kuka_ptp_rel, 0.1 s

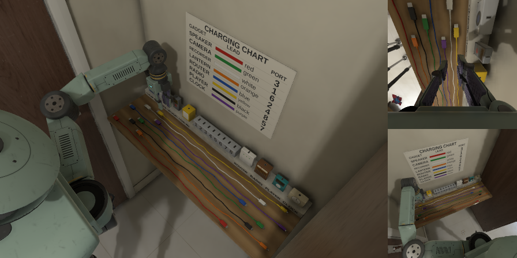R joints -77 110 81 88 66 98 -104, 690 247 124, 1 -7 -100, 100 -2 1, 21. Torso joints 611. Base. Camera 232 -410 960, 43 44 -79, 73 -69 1

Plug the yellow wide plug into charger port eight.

PTP_REL {A1 0.25, A2 -0.85, A3 1.67, A4 -0.69, A5 1.65, A6 -0.94, A7 0.29}
